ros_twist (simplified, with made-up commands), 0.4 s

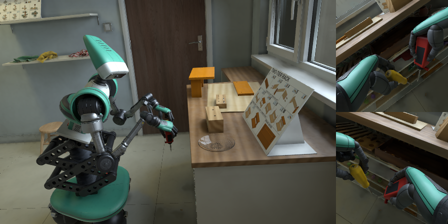R 534 -60 620, 5 39 -92, 100 -2 5, 27, tips -1 24 122, 22 59 122, 5 75 125, -10 77 121, -28 69 110. L 538 52 634, 9 -24 -97, -93 31 -17, 16, tips 14 -30 124, 24 -64 126, 5 -58 124, -10 -43 56, -22 -42 50. Base. Camera 477 -1435 1291, 5 93 -36, 99 -8 -9

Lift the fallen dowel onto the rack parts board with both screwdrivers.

right_twist: {linear: {x: 0.000, y: 0.000, z: 0.000}, angular: {x: 0.00, y: 0.00, z: 0.00}}
right_gripper: {position: 0.012}
right_thumb: {thumb_x: 0.000, thumb_y: 0.000, thumb_z: 0.000}
right_index: {index_x: 0.000, index_y: 0.000, index_z: 0.000}
right_middle: {middle_x: 0.000, middle_y: 0.000, middle_z: 0.000}
right_ring: {ring_x: 0.000, ring_y: 0.000, ring_z: 0.000}
right_little: {little_x: 0.000, little_y: 0.000, little_z: 0.000}
left_twist: {linear: {x: 0.000, y: 0.000, z: 0.000}, angular: {x: 0.00, y: 0.00, z: 0.00}}
left_gripper: {position: 0.001}
left_thumb: {thumb_x: 0.000, thumb_y: 0.000, thumb_z: 0.000}
left_index: {index_x: 0.000, index_y: 0.000, index_z: 0.000}
left_middle: {middle_x: 0.000, middle_y: 0.000, middle_z: 0.000}
left_ring: {ring_x: 0.000, ring_y: 0.000, ring_z: 0.000}
left_little: {little_x: 0.000, little_y: 0.000, little_z: 0.000}
cmd_vel: {linear: {x: 0.000, y: 0.000}, angular: {z: 0.000}}
